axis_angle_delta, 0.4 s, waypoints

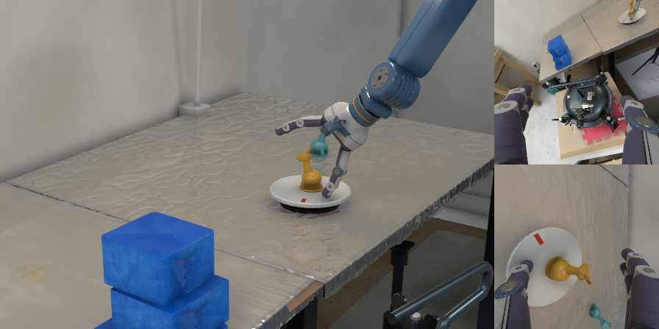R 714 -428 98, 54 -46 -71, 45 -56 70, 126, tips 0 -75 145, 12 74 147, -12 75 147. L 591 281 300, 63 -50 -60, -78 -46 -43, 126, tips 0 75 145, 12 -74 147, -12 -74 147. Camera 1124 1018 621, -19 -92 -34, -98 20 0

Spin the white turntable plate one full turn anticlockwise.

right position: -0.8 -0.5 -0.5; rotation: -0.33 -0.91 -0.23 0.5; thumb: 0.0 -0.5 -0.2; index: 0.0 -0.1 0.0; middle: 0.0 0.0 0.0
left position: 0.1 -0.1 0.0; rotation: 0.39 0.91 0.11 0.2
